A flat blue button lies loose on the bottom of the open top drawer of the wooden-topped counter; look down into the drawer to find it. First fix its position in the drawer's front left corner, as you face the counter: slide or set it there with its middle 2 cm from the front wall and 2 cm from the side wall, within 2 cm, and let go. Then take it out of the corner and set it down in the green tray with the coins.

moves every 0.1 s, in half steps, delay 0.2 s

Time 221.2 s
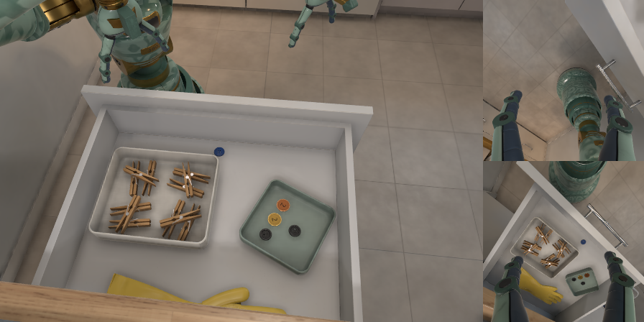C560 R461589344500600500578500562082t500453597i500546597e404568328 L530604377500600500422500437083t500550596i500451597e541588433

R529548493514536508500t500509491i500489490
R535560490520544509500t500512492i500490492
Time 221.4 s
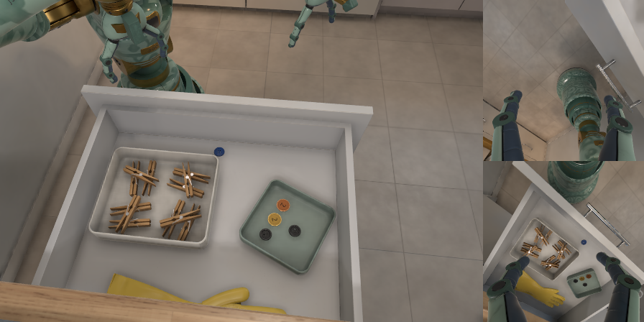C560 R463592344498600503582500557064t500462593i500537594e406569327 L530604377500600500422500437083t500550596i500451597e541588433

R539568489522550508500t500510495i500490496
R542572486524554508500t500507498i500492499
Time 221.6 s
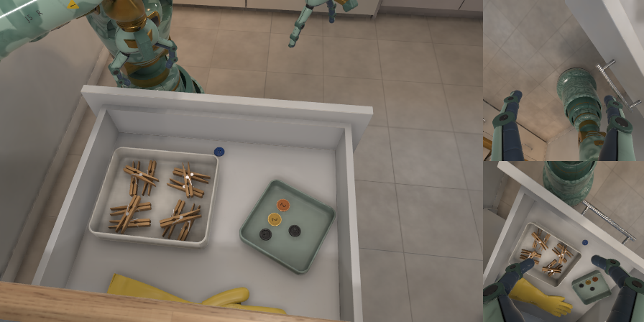C560 R466598343496599509590500544050t500468588i500529587e409572326 L531604377500600500422500437083t500550596i500451597e541588433

R542572486525554506500t500506499e525534492
R540572487525554502500
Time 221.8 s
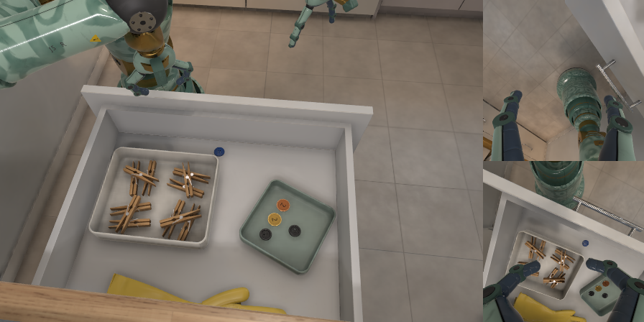C560 R471606341495598519597500525038t500475585i500524585e412576325 L531604377500600500422500438083t500550596i500451597e541588433

R541572489524552500500t500503500
R537572491522548498500
